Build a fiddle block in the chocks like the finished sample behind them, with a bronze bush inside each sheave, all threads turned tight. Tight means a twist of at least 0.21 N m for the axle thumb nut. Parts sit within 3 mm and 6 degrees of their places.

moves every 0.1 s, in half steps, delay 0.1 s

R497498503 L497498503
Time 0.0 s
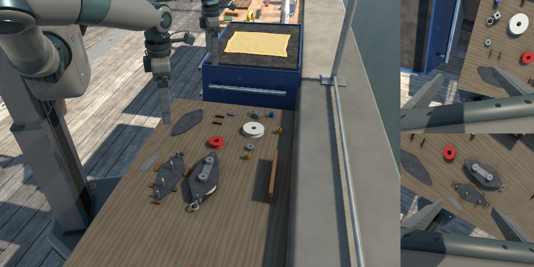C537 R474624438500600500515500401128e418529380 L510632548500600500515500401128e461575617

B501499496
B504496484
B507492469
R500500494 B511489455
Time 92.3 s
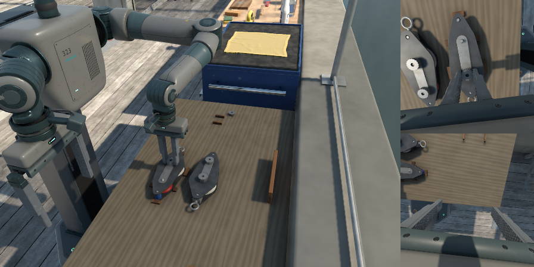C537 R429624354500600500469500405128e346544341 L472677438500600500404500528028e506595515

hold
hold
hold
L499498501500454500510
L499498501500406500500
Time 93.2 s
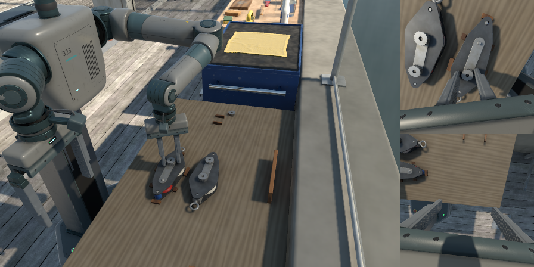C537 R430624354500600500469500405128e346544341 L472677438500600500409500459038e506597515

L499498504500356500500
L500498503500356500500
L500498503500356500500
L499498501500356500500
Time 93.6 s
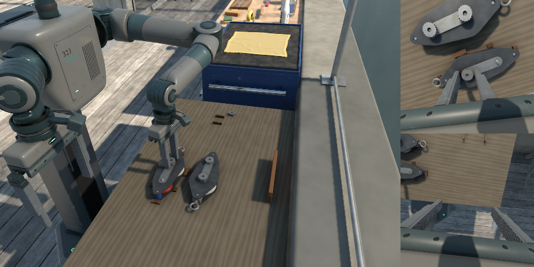C537 R430624354500600500469500405128e346544341 L472677438500600500470500405038e506598515

L497498503500358500500
L497498503500358500500
L497498503500356500500
L499498501500356500500
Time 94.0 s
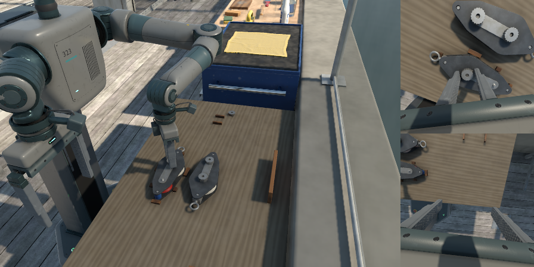C537 R430624354500600500469500405128e346544341 L472677438500600501550501413038e506600515

L499498501499356499500
L500500503500356497500
L500500503501356499500
L500498503500356500500e499510499
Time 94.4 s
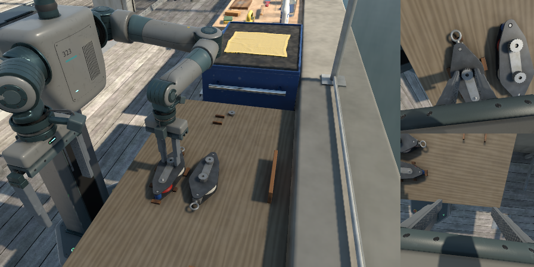C537 R430624354500600500469500405128e346544341 L472677438500600500598500479038e506603516

L499498501500358500500
L497498503500358500500
L497498503500358500500
L497498503499372499462
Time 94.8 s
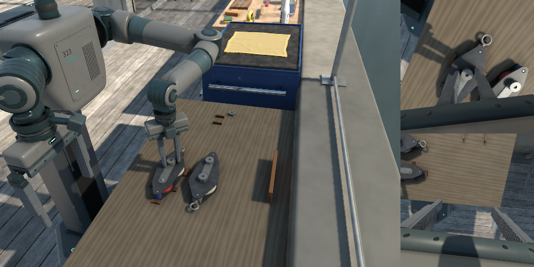C537 R430624354500600500469500405128e346545341 L472677438499600500581500558038e506605516

L499498501499448499500
L500498503500538500500
L500498503500604500500
L500498503500634500500
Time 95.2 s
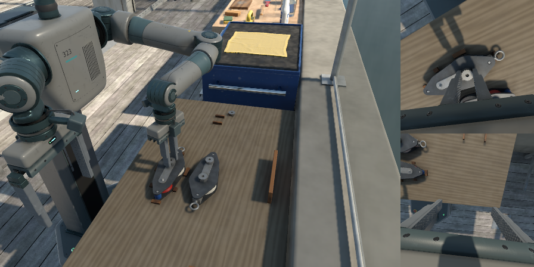C537 R430624354500600500469500405128e346545341 L472677438500600500567500574028e506606516

L499498501500642500500
L499498501500644500500
L499498501500644500500
L499498501500644500500
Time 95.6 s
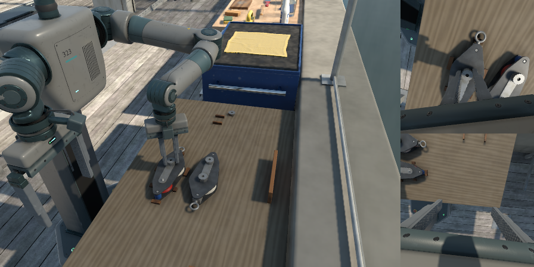C537 R430624354500600500469500405128e346545341 L472677438500600501600500502028e506603515

L499498501500642500500
L499498501499642501500
L499498501499644501500
L499498501499644501500
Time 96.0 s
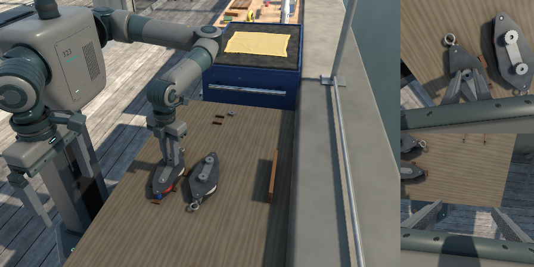C537 R430624354500600500469500405128e346545341 L472677438500600500569500428028e506601515

L499498501500644500500
L499498501500644500500
L499498501500644500500
L497498503500644500500
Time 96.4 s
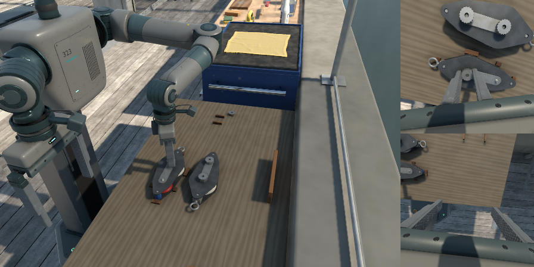C537 R430624354500600500469500405128e346545341 L472677438500600500493500400028e506599515

L497498503500644500500
L497498503500644500500
L497498503500644500500
L497498503500644500500
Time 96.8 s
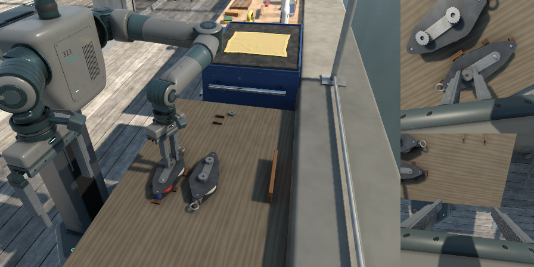C537 R430624354500600500469500405128e346545341 L472677438500600500421500438028e506597515

L497498503500644500500
L499498504500636500500
L499498504500596500500
L500498503500552500500
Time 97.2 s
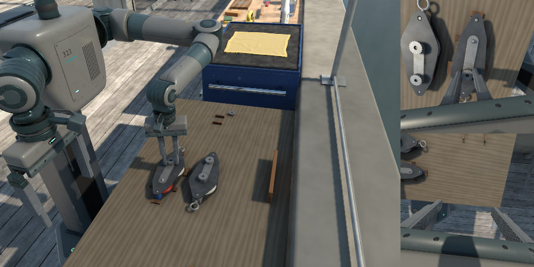C537 R430624354500600500469500405128e346545341 L472677438500600500401500514028e506595515

hold
hold
hold
hold
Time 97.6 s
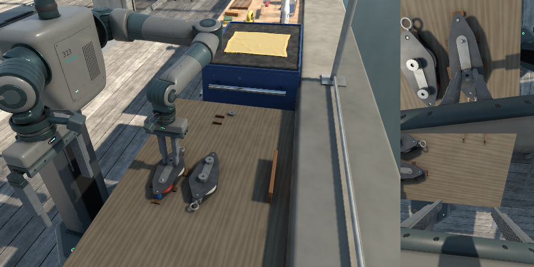C537 R429624354500600500469500405128e346545341 L472677438500600500404500528028e506595515

L500498503500454500510e498500496
L500498503500408500500
L497498503500372500500
L497498503500360500500
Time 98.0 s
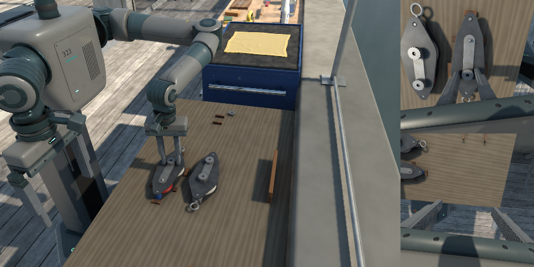C537 R430624354500600500469500405128e346544341 L472677438500600500401500488038e506596515

L497498503500358500500
L499498501500356500500e500506500
L499498501500356500500
L499498501500356500500
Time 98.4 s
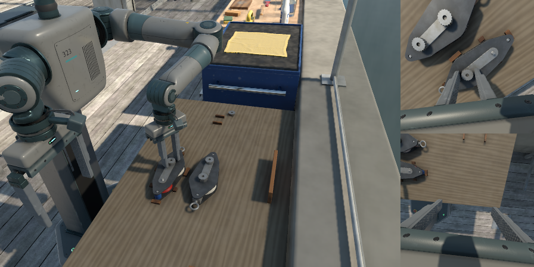C537 R430624354500600500469500405128e346545341 L472677438500600500442500419038e506597515

L499498501500356500500
L499498501500358500500
L499498504500356500500
L497498503500356500500
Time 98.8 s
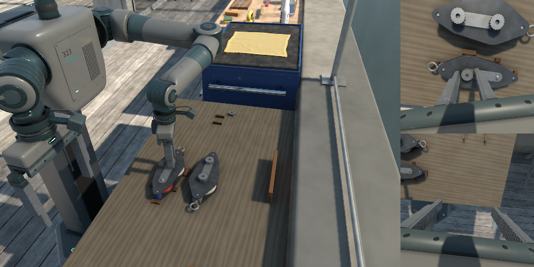C537 R430624354500600500469500405128e346545341 L472677438500600501521501402038e506599515

L497500503500356500500
L499498501499358499500
L500498503499358499500
L500498503500356500500
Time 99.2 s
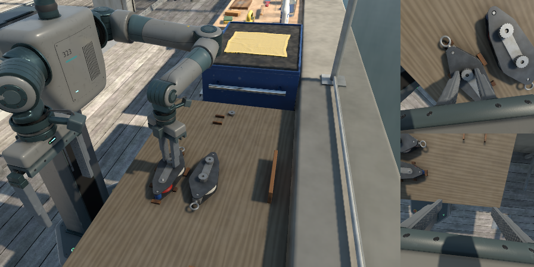C537 R430624354500600500469500405128e346545341 L472677438500600500586500450038e506602515

L499500504500356500500
L499498501500356500500
L499498501501356499500
L499498501501356499500
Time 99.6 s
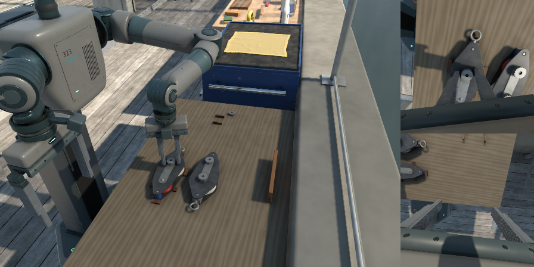C537 R430624354500600500469500405128e346545341 L472677438500600500595500530038e506605516

L497500503501356499500
L499498501499372499462e499512501
L499498501499450499500
L500498503500538500500
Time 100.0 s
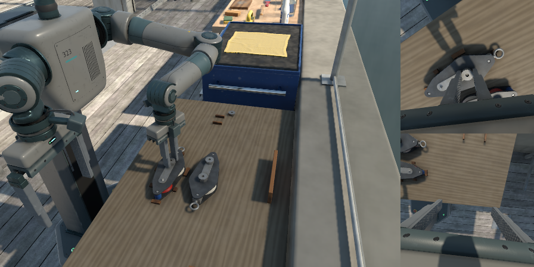C537 R430624354500600500469500405128e346545341 L472677438500600500553500584028e506607516

L500498503500606500500
L500498503500634500500
L500498503500642500500
L500498503500642500500
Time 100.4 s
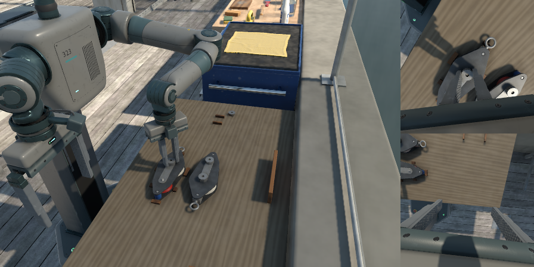C537 R429624354500600500469500405128e346545341 L472677438500600500594500533028e506604516

L500498503500644500500
L500498503500644500500
L500498503500644500500
L500498503500644500500
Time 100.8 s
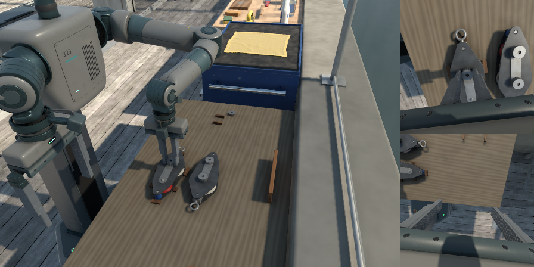C537 R429624354500600500469500405128e346545341 L472677438500600500588500452028e506602515

L500498503500644500500
L500498503501644501500
L500498503501642501500
L500498503501642501500
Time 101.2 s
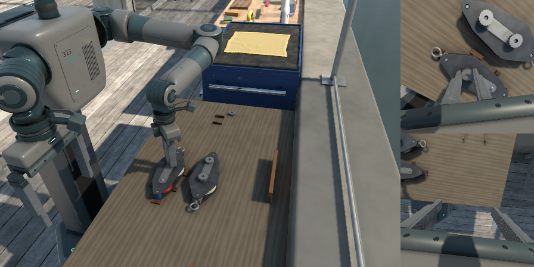C537 R429624354500600500469500405128e346545341 L472677438500600500524500403028e506599515

L500498503500644500500
L499498501500644500500
L499498501500644500500
L499498501500644500500
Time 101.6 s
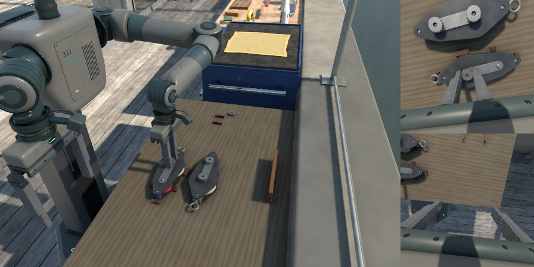C537 R430624354500600500469500405128e346545341 L472677438500600500444500417028e506598515

L499498501500644500500
L499498501500644500500
L499498501500644500500
L499498501500636500500
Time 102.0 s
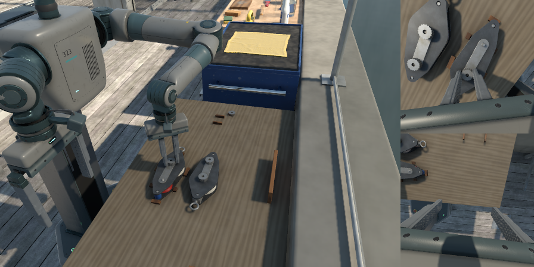C537 R430624354500600500469500405128e346545341 L472677438500600500401500486028e506596515

L499498501500598500500
hold
hold
hold
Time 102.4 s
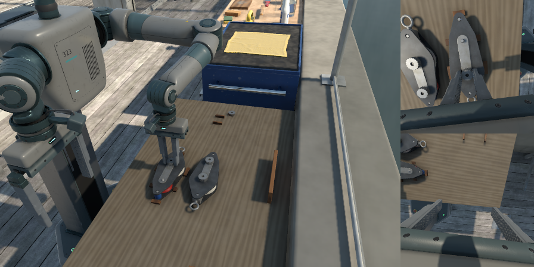C537 R430624354500600500469500405128e346545341 L472677438500600500404500528028e506595514

hold
hold
L497498503500454500510e498500496
L497498503500408500500
L497498503500372500500
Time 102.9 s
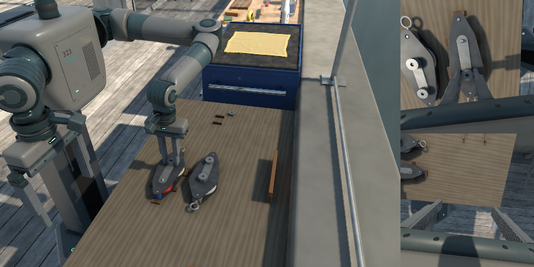C537 R430624354500600500469500405128e346545341 L472677438500600500401500516038e506595514

L500498503500360500500
L500498503500358500500
L500498503500356500500
L499498501500356500500
